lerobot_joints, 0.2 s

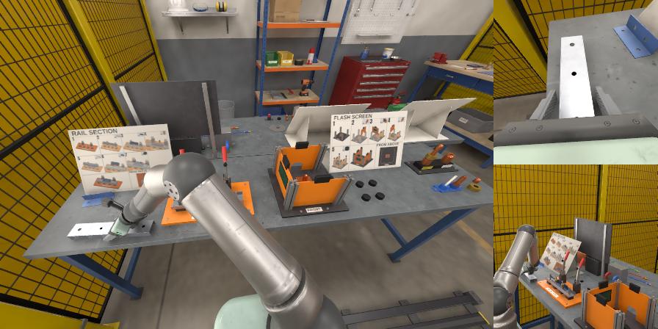R joints -42 49 11 91 94 20 55, 421 609 22, 7 76 -64, 100 -9 0, 68. Torso joints 461. Base. Camera 15 138 659, 74 -10 -67, -14 -99 0
{"j1.pos": -42.2, "j2.pos": 49.0, "j3.pos": 11.4, "j4.pos": 91.2, "j5.pos": 94.0, "j6.pos": 20.0, "j7.pos": 55.0, "grip.pos": 62, "t1.pos": 460.8, "forward.pos": 0.0, "left.pos": 0.0, "turn_left.pos": 0.0}

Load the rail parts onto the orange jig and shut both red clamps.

{"j1.pos": -42.2, "j2.pos": 49.1, "j3.pos": 11.3, "j4.pos": 91.0, "j5.pos": 92.9, "j6.pos": 20.5, "j7.pos": 55.7, "grip.pos": 40, "t1.pos": 460.7, "forward.pos": 0.0, "left.pos": 0.1, "turn_left.pos": 0.0}
